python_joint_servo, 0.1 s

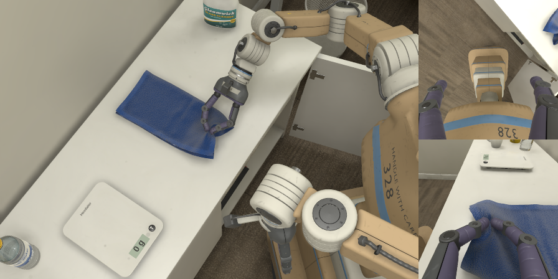R joints -5 51 13 99 -59 6 128, 419 -358 788, 60 60 -53, 71 -71 0, 0, tips 0 -6 145, 0 11 146. L joints 156 -18 -144 67 4 84 -46, 362 -8 1111, -7 0 -100, 0 -100 0, 126, tips 0 75 146, 0 -74 147. Torso joints 413. Camera 490 146 1996, -5 -37 -93, -98 20 -3
right.servo_j([-0.082, 0.884, 0.230, 1.737, -1.037, 0.100, 2.237])
right.gripper.move(0.000)
right.move_thumb(0.000, -0.006, 0.145)
right.move_index(0.000, 0.011, 0.146)
left.servo_j([2.729, -0.320, -2.509, 1.166, 0.075, 1.474, -0.797])
left.gripper.move(0.126)
left.move_thumb(0.000, 0.075, 0.146)
left.move_index(0.000, -0.074, 0.147)
torso.move(0.413)

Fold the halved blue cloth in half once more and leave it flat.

right.servo_j([-0.083, 0.880, 0.240, 1.730, -1.033, 0.108, 2.242])
right.move_thumb(0.000, 0.024, 0.124)
right.move_index(0.000, -0.034, 0.112)
